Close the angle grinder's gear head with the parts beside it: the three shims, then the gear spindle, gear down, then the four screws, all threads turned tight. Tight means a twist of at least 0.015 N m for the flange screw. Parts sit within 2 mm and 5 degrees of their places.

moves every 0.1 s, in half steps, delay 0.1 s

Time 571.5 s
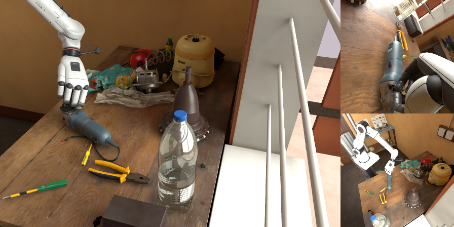C535 R411672507474596487543500410000t524556655i526578657m509562605r486558593l470556585e352533504

R499498496500560500500t500501499i500498499
R499500494500576500500t501503498i501496497m500500497r500500497l500500498
R499500494500580500500t501505496i502494495m500500495r500500496l501500496
R497500495500582500500r500500496l501501496
R497500495502576500500t501506497i501494497m500500495r500500496l501501496
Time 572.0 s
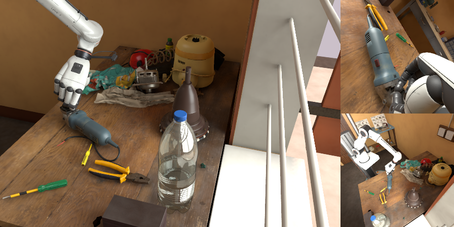C535 R411672507473596506477499403000t525556655i527577656m509562601r486557590l470556581e363541502

R499498496501548502500m500500496r500500496l501501497
R499498496501516502500m500500496r500501496l501501497
Rm500500496r500501496l500501497
Rt501507497m500500496r500501496l500501497
Rt501505498i501495498
